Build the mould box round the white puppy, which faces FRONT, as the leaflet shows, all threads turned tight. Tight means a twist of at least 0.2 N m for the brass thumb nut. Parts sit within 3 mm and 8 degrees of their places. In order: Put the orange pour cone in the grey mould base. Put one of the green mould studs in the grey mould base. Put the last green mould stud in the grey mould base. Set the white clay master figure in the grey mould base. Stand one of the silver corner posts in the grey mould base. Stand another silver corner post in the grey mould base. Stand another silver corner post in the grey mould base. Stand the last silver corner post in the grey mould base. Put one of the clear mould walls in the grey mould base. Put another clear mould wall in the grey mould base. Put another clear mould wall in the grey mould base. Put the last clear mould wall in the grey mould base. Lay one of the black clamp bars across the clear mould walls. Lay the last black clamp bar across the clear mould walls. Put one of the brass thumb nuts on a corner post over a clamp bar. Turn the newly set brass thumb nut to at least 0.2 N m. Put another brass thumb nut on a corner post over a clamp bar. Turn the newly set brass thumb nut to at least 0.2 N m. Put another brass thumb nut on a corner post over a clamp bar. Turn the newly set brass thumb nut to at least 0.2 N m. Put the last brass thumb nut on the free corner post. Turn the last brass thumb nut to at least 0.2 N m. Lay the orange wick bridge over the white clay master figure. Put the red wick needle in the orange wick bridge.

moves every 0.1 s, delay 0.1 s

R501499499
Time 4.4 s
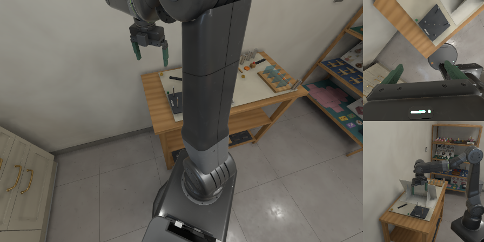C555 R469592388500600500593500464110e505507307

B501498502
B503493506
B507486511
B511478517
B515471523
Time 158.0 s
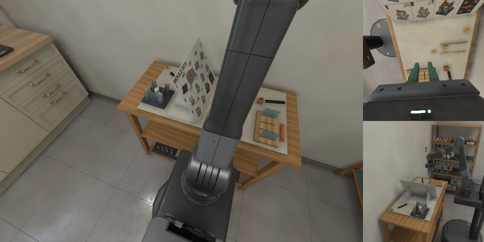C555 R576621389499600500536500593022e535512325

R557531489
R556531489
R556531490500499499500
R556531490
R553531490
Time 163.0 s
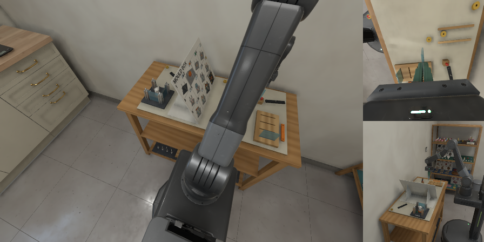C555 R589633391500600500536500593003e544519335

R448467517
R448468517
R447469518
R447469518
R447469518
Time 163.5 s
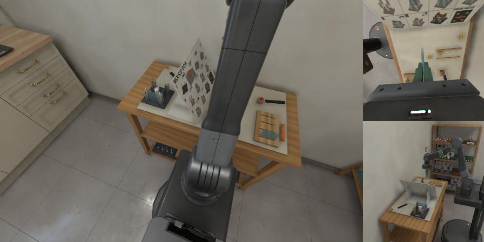C555 R561616401500600500536500593003e529513328

R446470519
R446471519500501500500
R446472519
R445473519
R444476519
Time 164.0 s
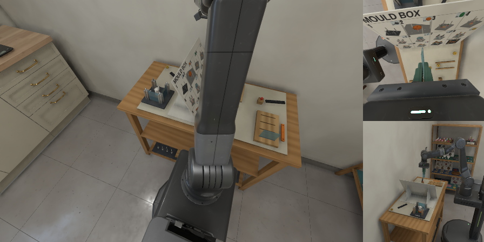C555 R531600411501600500537500593003e518511325

R444479518
R443482518
R442488518
R443500517
R446513516
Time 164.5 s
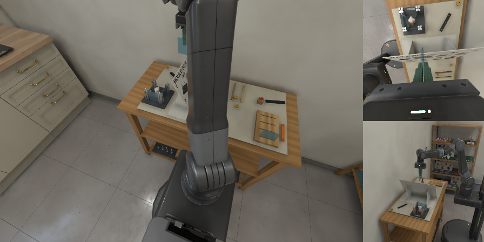C555 R500591422501600500537500593003e508514330

R452529515
R459542512501500501500
R465550510
R470553508
R475556507
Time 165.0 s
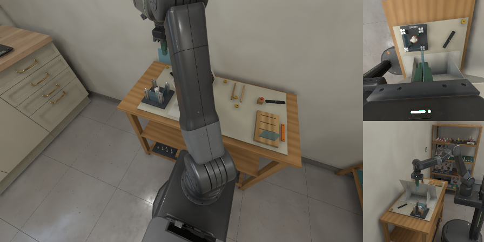C555 R475615429501600500537500593003e494524344

R478555506
R482548504
R487539503
R493527501
R497516500
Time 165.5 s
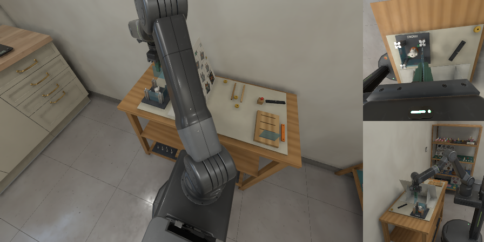C555 R466638432500600500537500593003e487533353

R500507499
hold
hold
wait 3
R502498498
hold
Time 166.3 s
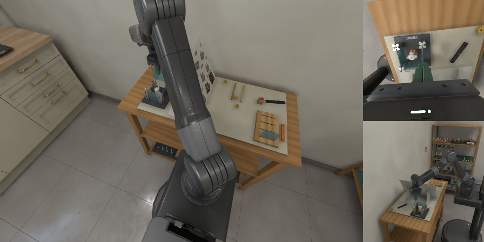C555 R466641432500600500537500593003e486535355

hold
hold
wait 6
R501501499
R501503499
R501504498
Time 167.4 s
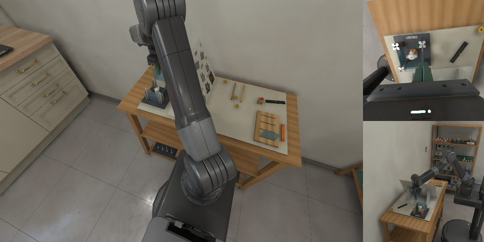C555 R466641432500600500537500593003e486535355

R501504498
R501504499
R501504499
R500504499
R500504498
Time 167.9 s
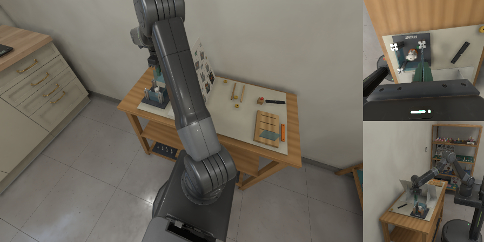C555 R466644432500600500537500593003e485536356

R500504498
R501503499
R501501499
hold
hold
R500507499
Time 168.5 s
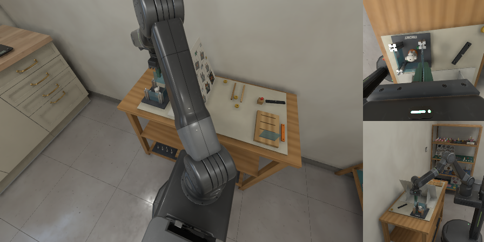C555 R466646432500600500537500593003e485537356

R500517499
R501524499
R501527499
R501524499
R500520499
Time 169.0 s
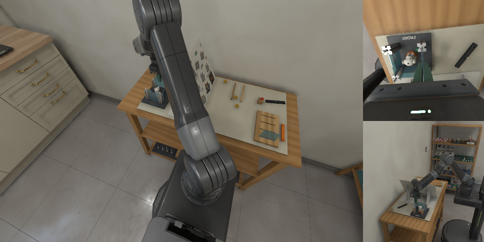C555 R466657432500600500537500593003e483542361

R500513498
R501509498500500500511
R501504499
hold
hold
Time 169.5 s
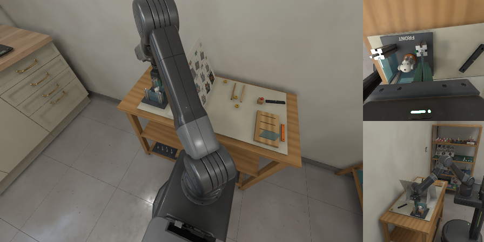C555 R466663432500600500537500593003e482544363

hold
hold
R501490498
R501478498
R501462498
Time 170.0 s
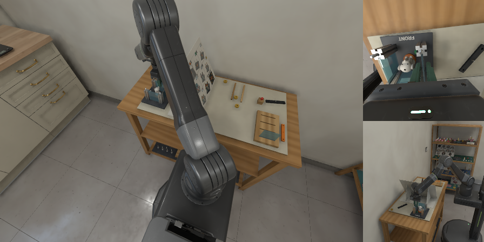C556 R466662432500600500537500593014e482544362

R503449498
R508440495
R514438491500500500508
R521441486
R528446482
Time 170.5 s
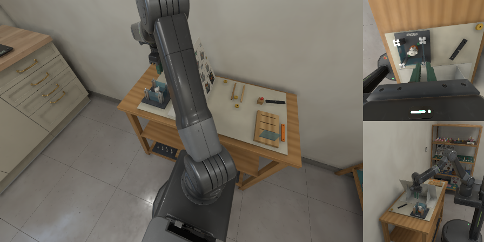C555 R470632429500600500537500593014e491527348

R536452478
R541457474
R545462472
R547466470
R549472469
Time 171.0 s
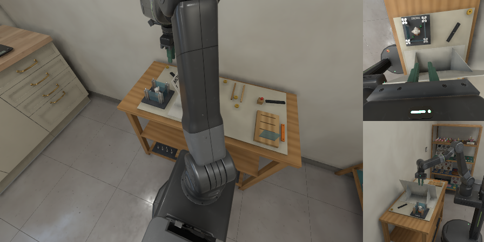C555 R489609418500600501537500593022e502516333

R552478468499499499500
R554485467
R555491466
R555499466500500500500
R555506466
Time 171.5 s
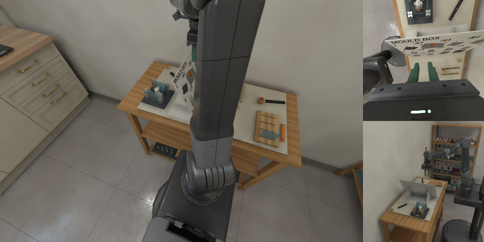C555 R517599401500600500536500593022e514508315

R554513467
R553519468
R552525469
R550528470
R549530470
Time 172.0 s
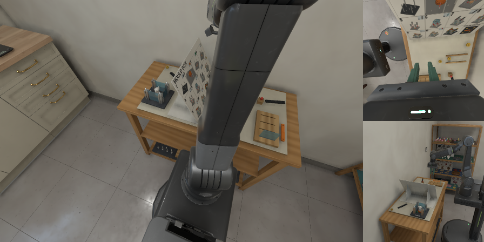C555 R545606384499600500536500593022e521506305

R549531470
R550531470
R550531470
R549531470500499499500
R549531470
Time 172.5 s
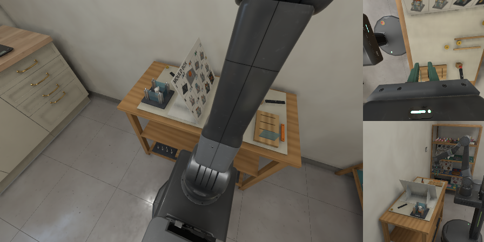C555 R574624366499600500536500593022e531508311

R549530470
R549531470
R549531470
R547531472
R536532478
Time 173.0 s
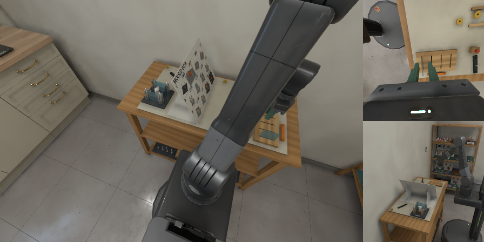C555 R598639352499600500535500594022e546512318

R524532485
R512525492
R504517497
R500508499
hold
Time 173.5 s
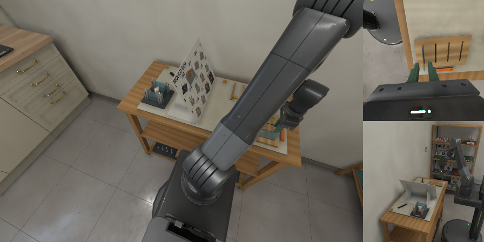C555 R609654345500600500535500594022e560520324

hold
hold
hold
hold
R498500500
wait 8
R499507500
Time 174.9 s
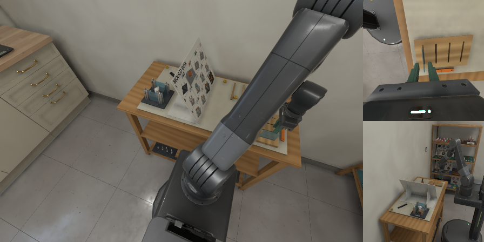C555 R609654345500600500535500594022e560520324

R499515500
R499521499
R499522499
R499517499
R499510500
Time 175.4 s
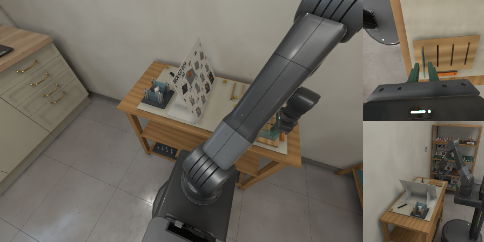C555 R609662345500600500535500594022e565524328

R499505500
R499501500
hold
R499499499500500500478
hold
hold
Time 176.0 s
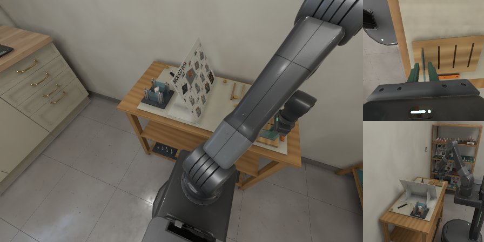C555 R609666345500600500535500594022e567526330

hold
hold
hold
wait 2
R499491500
R498481500
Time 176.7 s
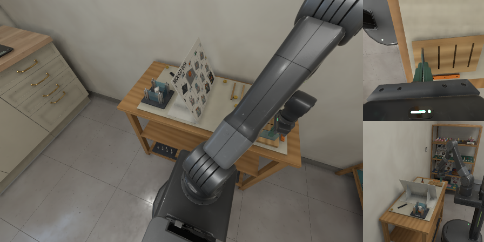C555 R609666345500600500535500594003e567526330

R491468503500502500500
R483460507500505500500
R470459514500508500500
R459462520500511500500
R453464523500513500500
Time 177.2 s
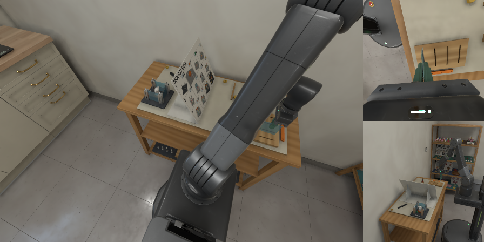C555 R602649349500600500542500591003e553516323

R453465523500513501500
R453465522500513501500
R453465523500514501500
R453465523500514501500
R453465523500513501500
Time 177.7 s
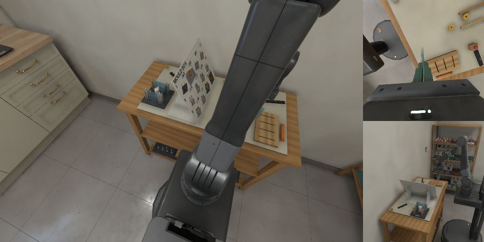C555 R577630361501600500563500578003e531508311

R453465523501513501500
R453465524501513501500
R453465524500513501500
R454465524500514501500
R454465524500514501500
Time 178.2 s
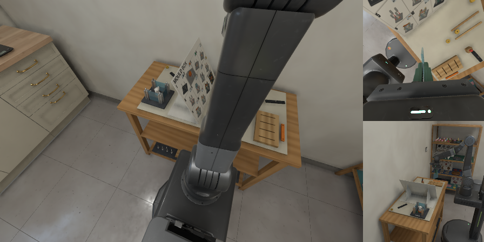C555 R552610374501600500580499560003e521505300

R453465524500513501500
R452467525500513501500
R451470525500514501500
R449476526500515501500
R446483528500516501500
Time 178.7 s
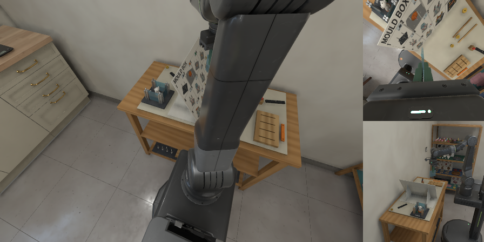C555 R524591388500600500594500535003e517505301

R445494529500516500500
R445504529500516500500
R446514528501515501500
R448522527501515501500
R452531525500514501500
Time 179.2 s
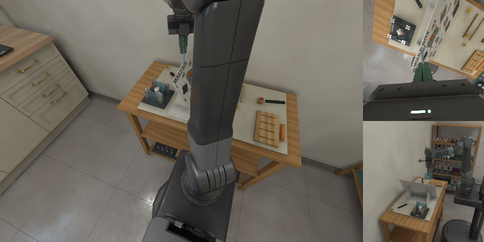C555 R497590402501600500600499509003e510508313

R455537524500513501500
R457541522501512501500
R458543521501512501500
R459543521501512501500
R460543521501512500500
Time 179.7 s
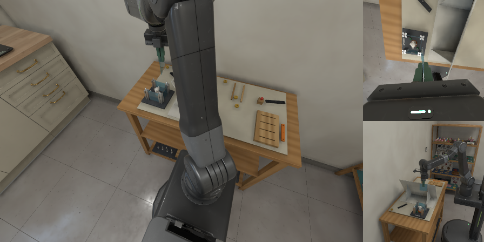C555 R473610414500600500599500484003e496516332

R461543520500511500500
R463543519500511501500
R472540515501508501500
R483536509501505501500
R492527504
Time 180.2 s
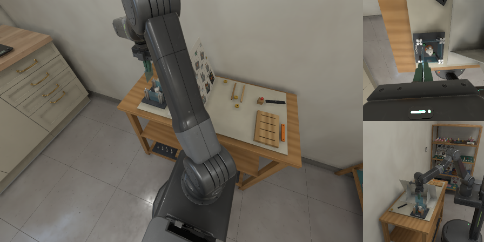C556 R453633424501600499594499465003e482531347

R498517501
R500507499
R501501499500501500500
hold
hold
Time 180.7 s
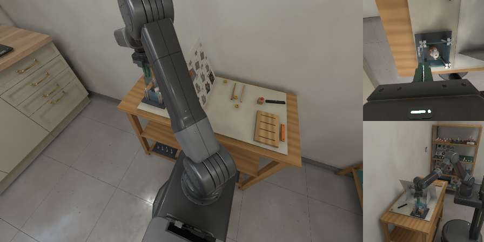C555 R451641426500600500593500462003e479535351

hold
hold
hold
R501499498
hold
R501499499
hold
R501499499
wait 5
R501500499
R501502499
R501503498
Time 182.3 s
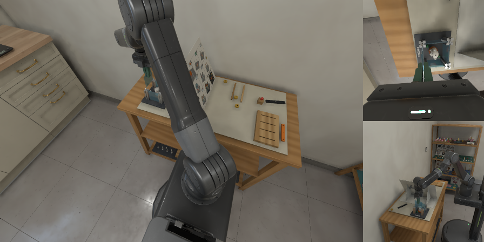C555 R451641426500600500593500463003e479535351

R500503498
R500504498501500500500
R501504498
R501504498
R501504499
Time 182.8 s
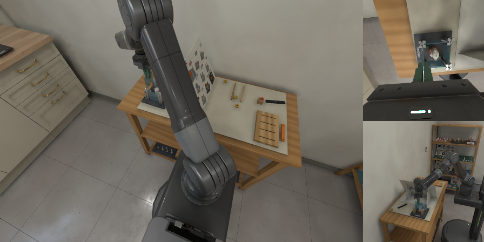C555 R451644425500600500593500463003e479535351

R501504499
R501503499
R500502499
R500501499
hold
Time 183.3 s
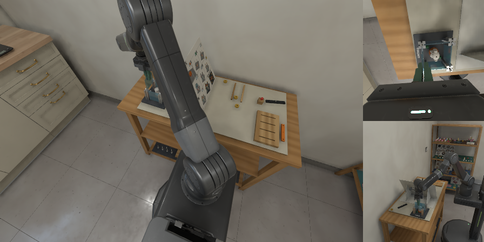C555 R451646425500600500593500463003e478536352

hold
R501507499
R501516499
R501524499
R500527499
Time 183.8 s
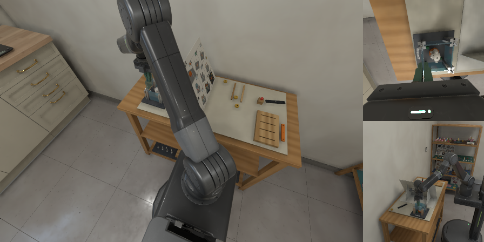C555 R451650425500600500593500463003e477538353

R500525499
R501520498
R501513498
R501508499500500500511
R500504499
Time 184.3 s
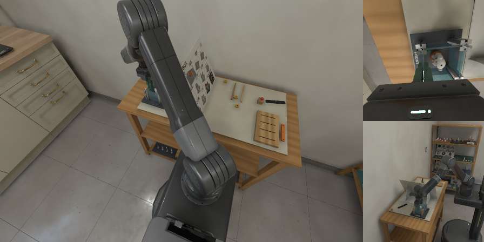C555 R451662425500600500593500463003e474544358

hold
hold
hold
R501498499
hold
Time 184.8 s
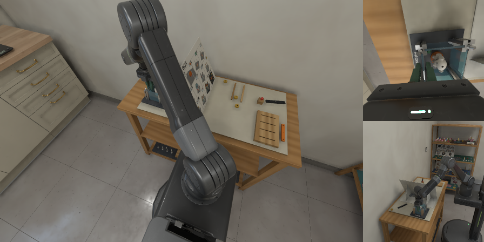C555 R451663425500600500593500463014e474544358

hold
hold
R500490499
R501479499
R502463499
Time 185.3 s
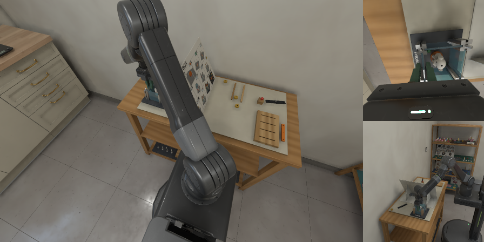C556 R451661425500600500593500463014e475544358

R504450498
R510441498500502500500
R518440497500504500522
R528443497500505500500
R536449496500506500500
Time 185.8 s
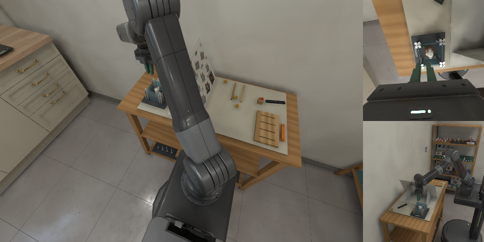C555 R457632425500600501591500459014e482531348

R545457495500509500500
R551463495499510500500
R555468495499510500500
R557472495500511499500
R559476494500512499500
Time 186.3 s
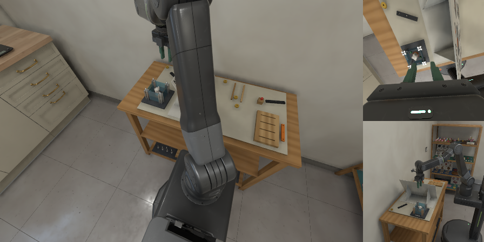C555 R486610423500600500582500442036e501518337

R560479494500512500500
R562484494500511500500
R563490494500511499500
R563497494500512499500
R563502495500512500500
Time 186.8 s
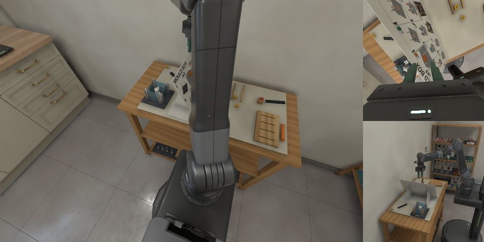C555 R516603420500600501569501427036e511514332

R563508495500512500500
R562514494500512499500
R560520494500512499500
R558525495500511499500
R557527495500511499500
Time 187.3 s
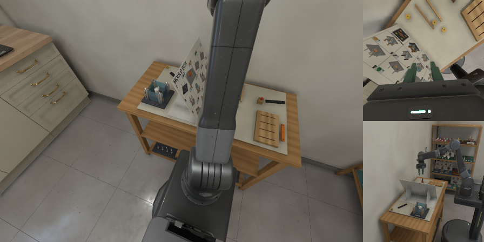C555 R553612418500600500549500413036e525516337

R556528495500511500500
R556529495500510500500
R556529495500510499500
R555529494500511499500
R555529494500511499500
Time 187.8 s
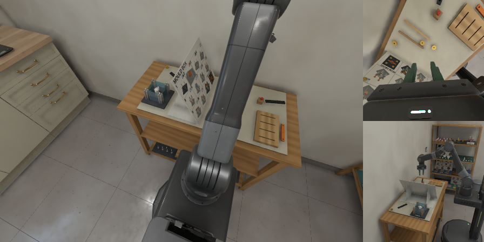C555 R580626415500600500532500405036e537523345

R556529495501511499500
R555529495501511500500
R555529495500510500500
R555529495500510499500
R555529496500511499500
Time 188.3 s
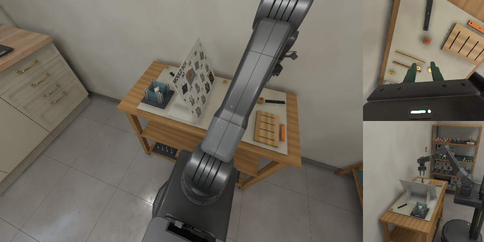C555 R614645413499600500510500401036e559538354

R555528496500511499500
R555529495500510499500
R551529495501510499500
R539530496501508500500
R525529498500505500500
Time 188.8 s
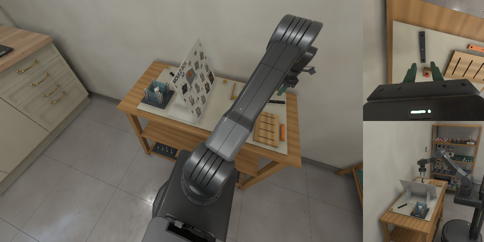C555 R640659411500600500492500400036e575554359

R512523499
R504514499500501499500
R499506499
R498501500
hold
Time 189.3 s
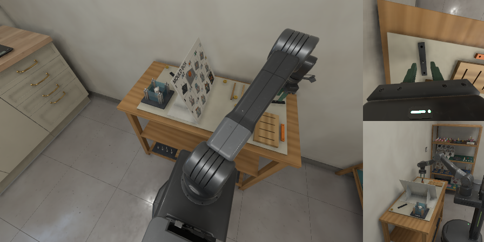C555 R645669410500600500489500401036e581564361

hold
hold
hold
R498499500
R497499500
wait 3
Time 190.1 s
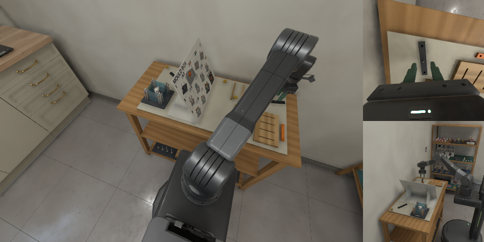C555 R645669411500600500489500401036e581564361

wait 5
R499505500
R499512500
R499518499
R499519499
R499515499
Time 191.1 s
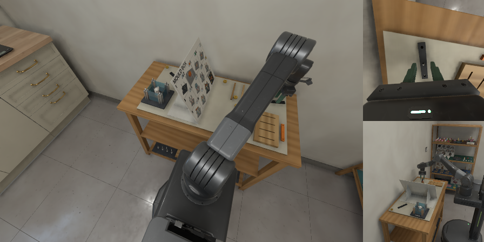C555 R645675411500600500489500401036e582567362

R499509500
R499504500
hold
hold
R499499499501500500464
hold
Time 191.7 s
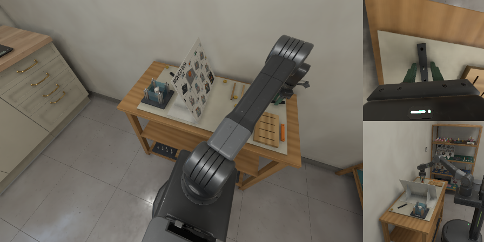C555 R645679411500600500489500401036e583570363

hold
R498498500
hold
hold
R499499499
